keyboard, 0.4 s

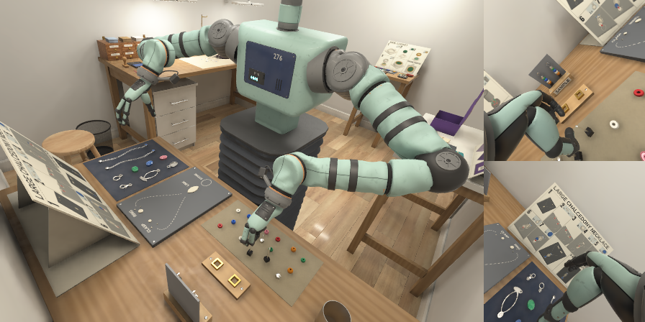R -283 363 702, 0 100 0, -69 0 -72, 81, tips 13 -10 103, 18 89 104, 3 90 105. L 83 513 394, 0 100 0, 63 0 77, 14, tips 14 -21 91, 14 -58 91, 5 -37 62. Base. Camera 582, 6 57 82, 99 -10 0

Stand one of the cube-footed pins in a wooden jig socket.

L> f41 w1 q3
